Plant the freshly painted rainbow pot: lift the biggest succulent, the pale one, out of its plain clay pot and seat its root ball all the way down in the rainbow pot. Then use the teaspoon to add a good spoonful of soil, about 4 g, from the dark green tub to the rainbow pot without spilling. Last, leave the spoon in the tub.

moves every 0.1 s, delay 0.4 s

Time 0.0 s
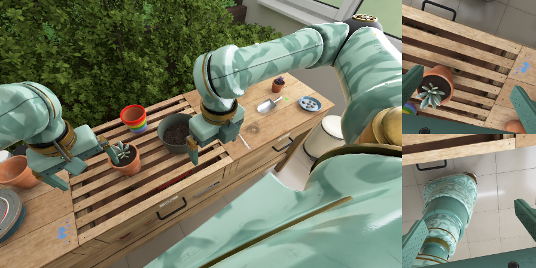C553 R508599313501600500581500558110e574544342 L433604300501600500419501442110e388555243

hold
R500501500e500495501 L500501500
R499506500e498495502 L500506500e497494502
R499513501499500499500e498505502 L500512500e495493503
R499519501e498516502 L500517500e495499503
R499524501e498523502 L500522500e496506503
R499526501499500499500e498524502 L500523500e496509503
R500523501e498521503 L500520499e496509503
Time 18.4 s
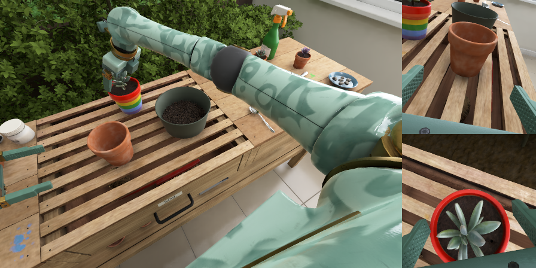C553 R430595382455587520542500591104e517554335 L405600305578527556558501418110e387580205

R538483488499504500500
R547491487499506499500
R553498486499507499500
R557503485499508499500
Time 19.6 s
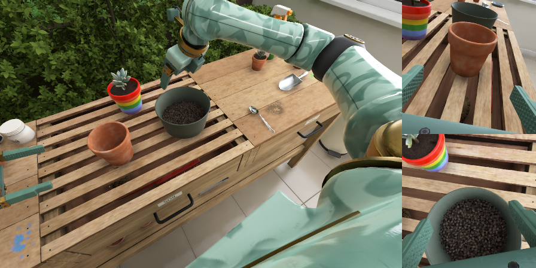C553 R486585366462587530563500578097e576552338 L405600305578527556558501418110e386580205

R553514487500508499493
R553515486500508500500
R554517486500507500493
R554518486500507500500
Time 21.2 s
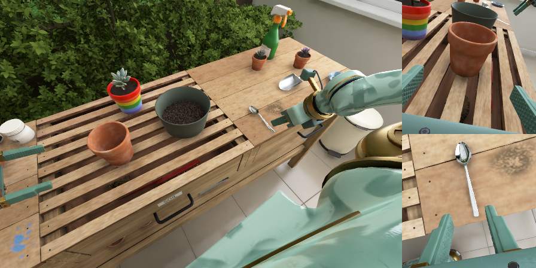C553 R562609347476587544588500548041e623519289 L405600305578527556558501418110e386580205

R499501502
R498504504
R496508508
R495512512
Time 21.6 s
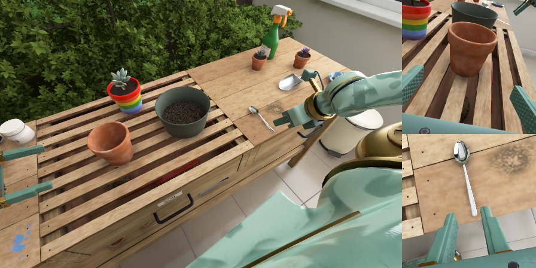C553 R562610347476587544588500548030e623519289 L405600305578527556558501418110e386580205

R494515514
R494516514
R495515512
R497513508
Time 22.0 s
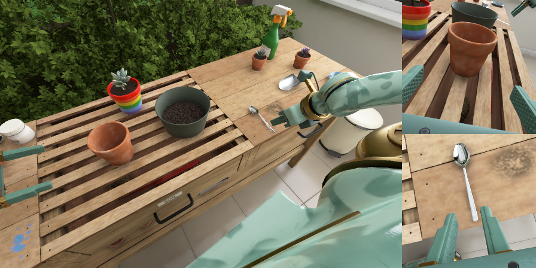C553 R561612350476587544588500548030e622521292 L405600305578527556558501418110e386580205

R498511504
R500510501
R500509500
R500507499
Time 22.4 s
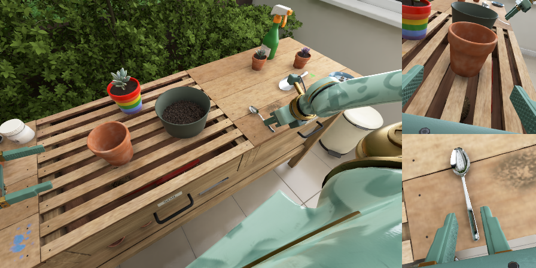C553 R559619356476587544588500548030e620527299 L405600305578528556558501418110e386580205

R500505499
R500504500
hold
hold
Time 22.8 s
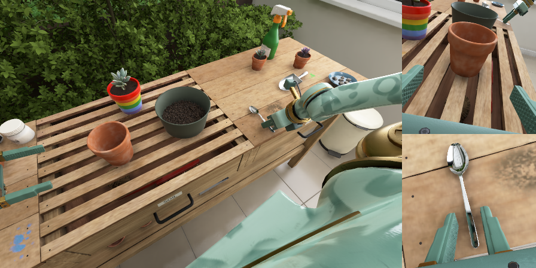C553 R558624356476587544588500548030e619530302 L405600305578528556558501418110e386580205

R500503500499500499470
hold
hold
hold
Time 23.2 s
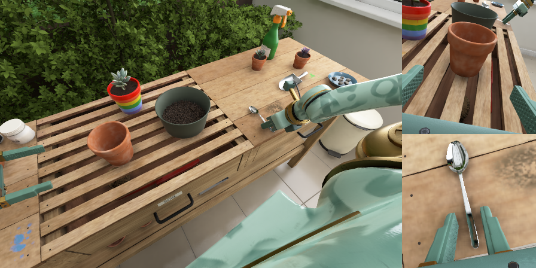C553 R558624356476587544588500548030e619531303 L405600305578527556558501418110e386580206

hold
hold
R501501501
R501498501
R501491501
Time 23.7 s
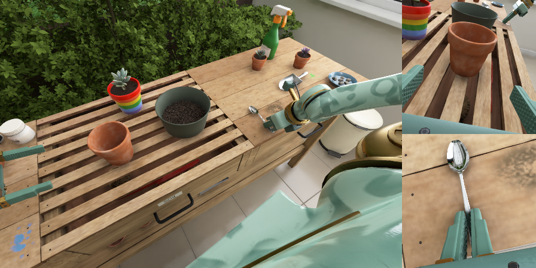C553 R558624356476587543588500548007e619531303 L405600305578527556558501418110e387580206

R501481500
R500471499
R500464499e506486483
R498460500500499500500
R495458500500498499500
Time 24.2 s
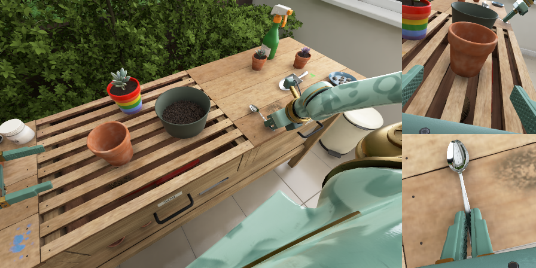C553 R558620356477587543588500548007e620529301 L405600305578527556558501418110e386580205

R487460499498497497500
R479464498496494494500
R470471497494491491500
R463476497492489490500
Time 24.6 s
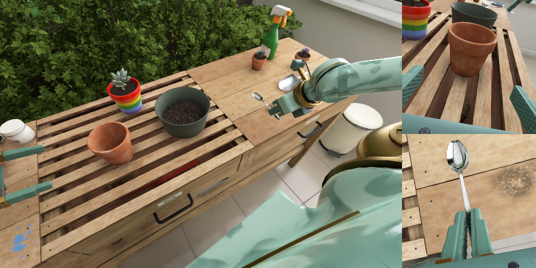C553 R557604356477587543587499549007e621522295 L405600305578527556558501418110e386580206

R457480497491488489500
R455484496490487489500
R454487495489486488500e447557559
R453489496489485488500e436545554
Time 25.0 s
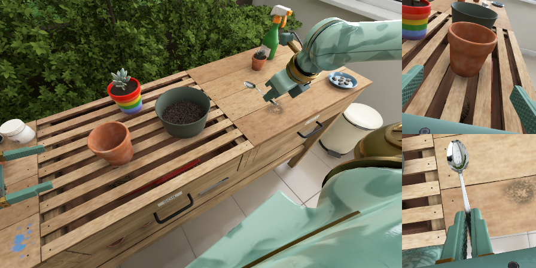C553 R547591356482592535581494558007e619522300 L405600305578527556558501418110e386580206

R450491497489484489500
R451495496489485490500
R457497496490486491500e443493526
R465500496491488493500e457487517
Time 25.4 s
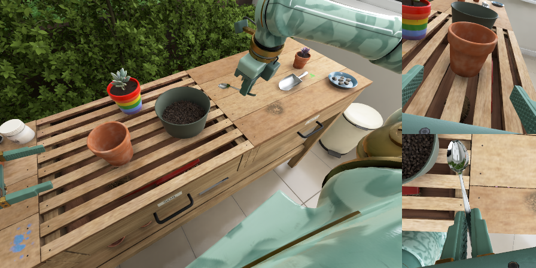C553 R528584353493598517566492574007e603543323 L405600305578528556558501418110e386580205

R476501497494492496500e470488510
R486501498496495498500
R494500499
hold
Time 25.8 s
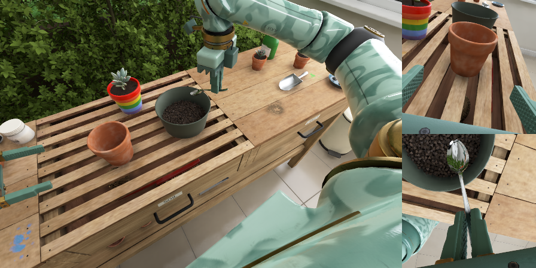C553 R508583352506600500547497588007e576548339 L405600305578528556558501418110e387580205

hold
hold
R501503499500500499500
R501508499499500498500e499499500
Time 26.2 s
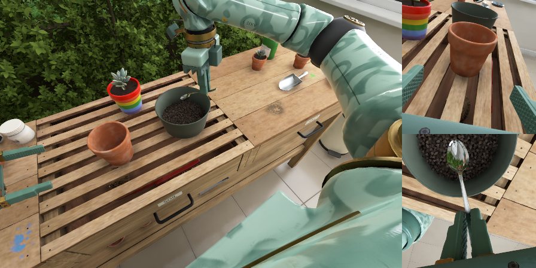C553 R502583352510599495542500591007e567545342 L405600305578527556558501418110e386580205

R501514500498500496500e496498501
R502519501498500495500
R502524501497500494500
R501526501497500495500
R498524501499500497500
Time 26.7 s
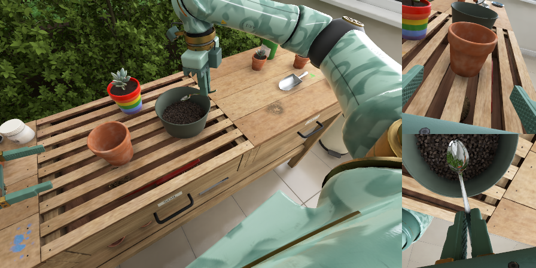C553 R503586352512599494542500591007e566545342 L405600305578527556558501418110e387580205

R496521502
R494518503
R493517503501500502500
R493515503502500504500
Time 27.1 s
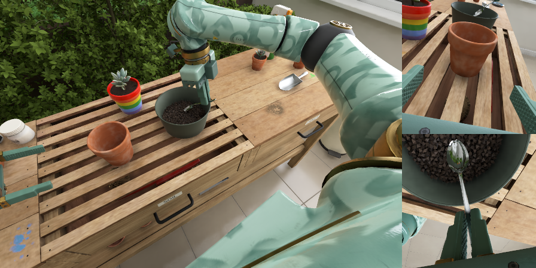C553 R503595352519598490542501591007e563548342 L405600305578527556558501418110e387580205

R493514502502500505500
R492512503503500506500
R492512503504500508500
R493512503505500510500e510520492
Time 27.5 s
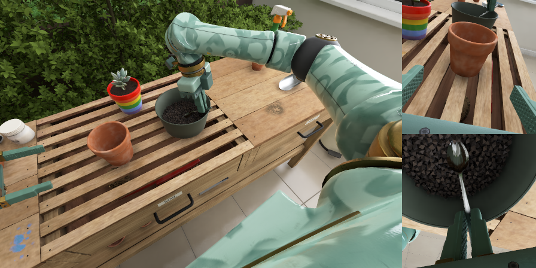C553 R501604353520598491542500591007e560554342 L405600305578528556558501418110e387580205

R494511503505500511500
R495510503506500513500
R495510502507500514500e521520487
R497509501507500516500e524520485
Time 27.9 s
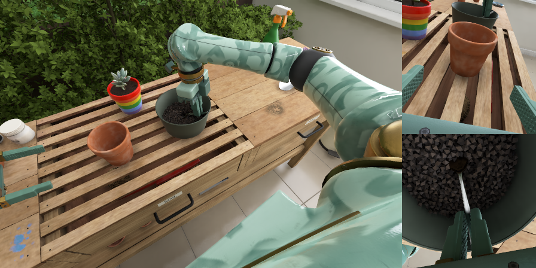C553 R497609355510599495542500591007e562560340 L405600305578527556558501418110e387580205

R499508501508500516500
R500505501508500516500
R500502500507500515500
R500499500506500512500
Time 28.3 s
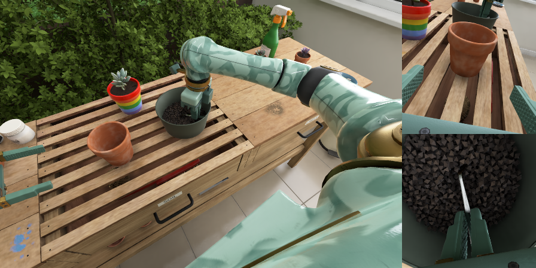C553 R494614356491600504542500591007e568568336 L405600305578527556558501418110e387580205

R500495500504500509500
R500491499502500506500
R501487499
R501484499499500498500
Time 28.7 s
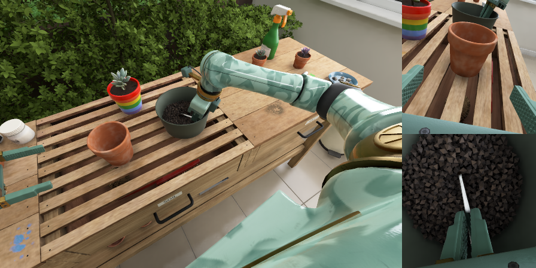C553 R494616356466593515542500591007e583573328 L405600305578527556558501418110e386580205

R501483500498500495500
R500483499497500493500
R501482499495500491500
R501481499495500490500
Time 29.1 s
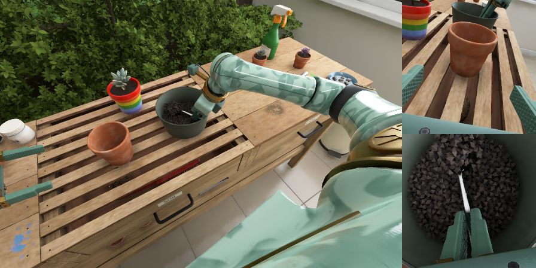C553 R494613356460590518542500591007e585572327 L405600305578527556558501418110e386580205

R500481499495500490500
R500482500496500492500
R500484500498500495500
R501489499501500500500
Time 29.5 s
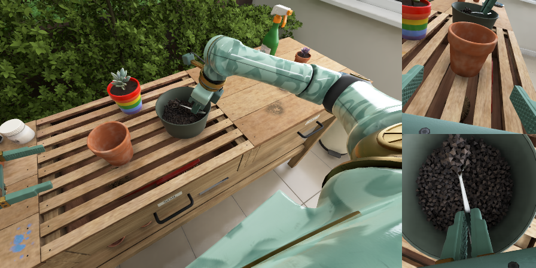C553 R494605356469594514542500591007e580568332 L405600305578527556558501418110e386580205

R501493498502500505500
R504496492504500509500
R505497490505500511500
R503497502505500512500
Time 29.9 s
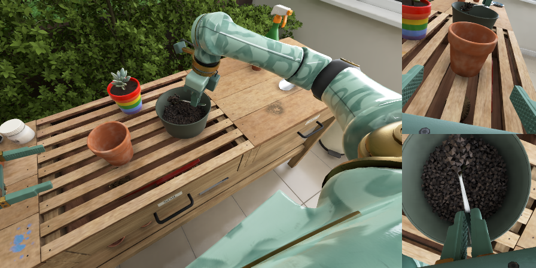C553 R494597356481598509542500591007e574562337 L405600305578527556558501418110e387580205

R501498515505500511500
R505499502504500509500
R508498483503500506500
R500498490502500503500
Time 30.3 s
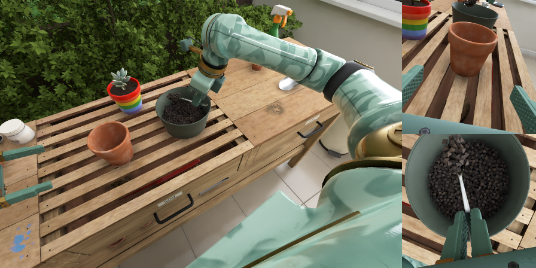C553 R496596354468593515542500591007e583563332 L405600305578527556558501418110e386580205

R491499508501500502500
R501501511e500504498
R514500504
R505499499
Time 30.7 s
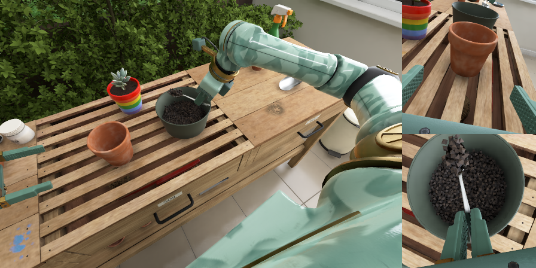C553 R498595353457588519542500591007e590562329 L405600305578527556558501418110e386580205

R486499500
R484499501
hold
hold
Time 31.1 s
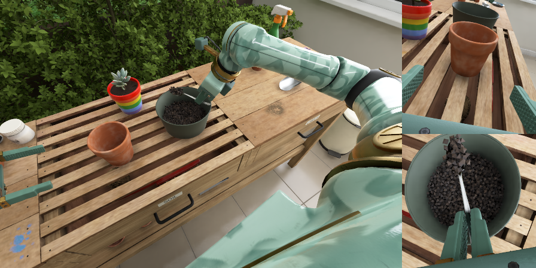C553 R499596356456588520542500591007e592563328 L405600305578527556558501418110e387580205

hold
R500500500
hold
R500500500
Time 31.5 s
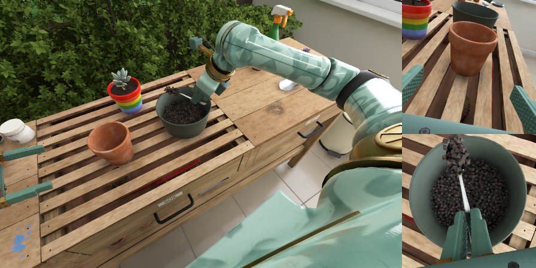C553 R494595356456588520542500591007e587565330 L405600305578527556558501418110e387580205

R500500501
hold
hold
hold
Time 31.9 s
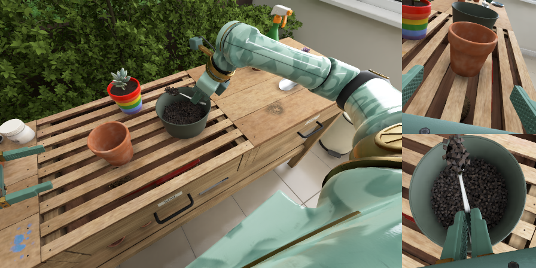C553 R494595356456588520542500591007e587565330 L405600305578527556558501418110e387580205

R497499501
R493499503
R488498506
R483497510
R479497512
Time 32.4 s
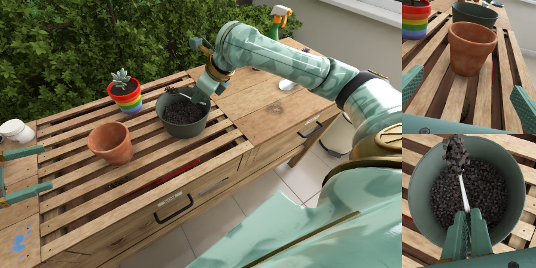C553 R494596357456588520542500591007e587565330 L405600305578527556558501418110e387580205

R477497513
R476497513
R478497512500500499500
R480497511
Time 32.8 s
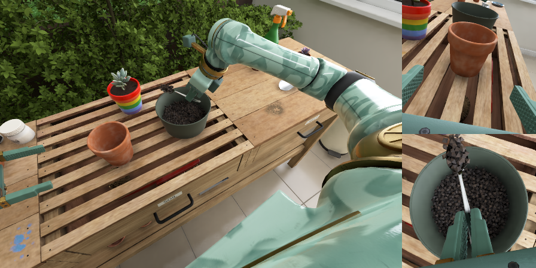C553 R488595360456588520542501591007e578568333 L405600305578528556558501418110e386580205

R481498510499500498500
R482499508498500496500
R483500507498500495500
R484500507498500495500
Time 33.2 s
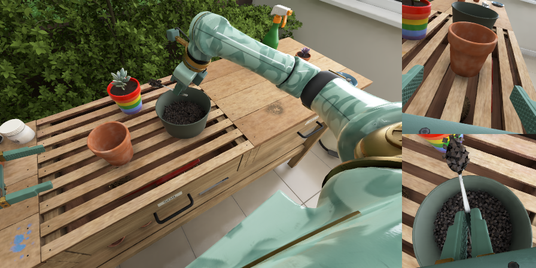C553 R478594366457588519541500591007e566569336 L405600305578528556558501418110e387580205

R485500507498500495500
R486500506498500495500
R487499505499500496500
R488499505499500496500
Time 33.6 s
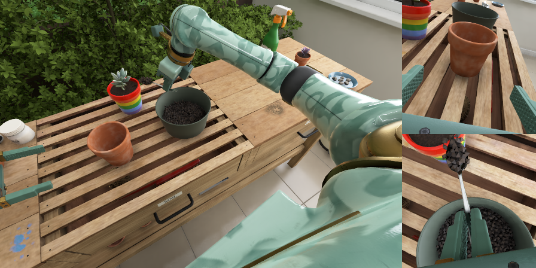C553 R470594370463591516541501591007e554567339 L405600305578528556558501418110e387580205

R488498505498500496500
R488499505498500496500
R489499505499500496500
R490499505499501497500
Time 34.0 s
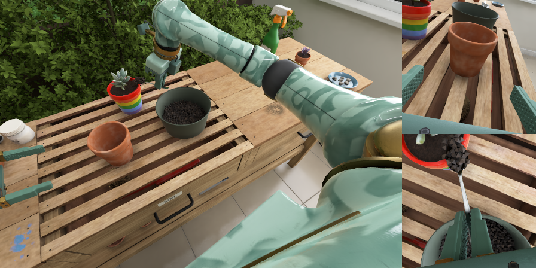C553 R464594372469594514541500591007e546564339 L405600305578528556558501418110e387580205

R490500504499501498500
R489501504499500498500
R490501504500499497500
R491500504501499496500
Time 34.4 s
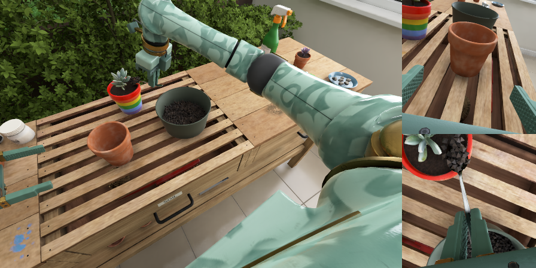C553 R459594375476596511541500591007e534560339 L405600305578528556558501418110e387580205

R492499503503499495500
R494498503508497494500
R497498502513495491500
R498497502516493489500
